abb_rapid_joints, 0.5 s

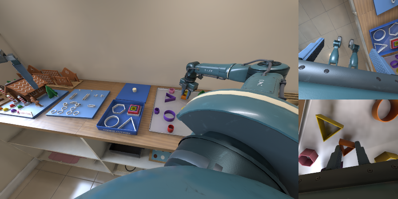R joints 73 98 -89 82 -86 75 -96, 296 -643 40, -1 0 -100, -98 19 0, 32. L joints 123 12 -104 65 -58 98 -129, 511 57 323, 0 0 -100, 0 -100 0, 110. Torso joints 391. Base. Head -46 40. Camera 89 -61 479, 53 -55 -64, -72 -70 0
T_ROB_R: MoveAbsJ [73.2,98.4,-88.9,82.0,-85.6,75.2,-95.9], vmax, fine, tool0;
T_ROB_R: g_MoveTo 32.3;
T_ROB_L: MoveAbsJ [122.7,12.1,-104.1,64.5,-58.4,98.1,-129.3], vmax, fine, tool0;
T_ROB_L: g_MoveTo 110.0;
Set_torso [391.3];
Set_base [0.0,0.0,0.0];
Set_head [-45.8,40.1];

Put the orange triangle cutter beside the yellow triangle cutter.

T_ROB_R: MoveAbsJ [72.5,97.6,-89.7,81.1,-85.1,74.0,-96.2], vmax, fine, tool0;
T_ROB_R: g_MoveTo 47.6;
T_ROB_L: MoveAbsJ [122.7,12.0,-104.1,64.5,-58.4,98.1,-129.3], vmax, fine, tool0;
Set_base [0.0,0.1,0.0];
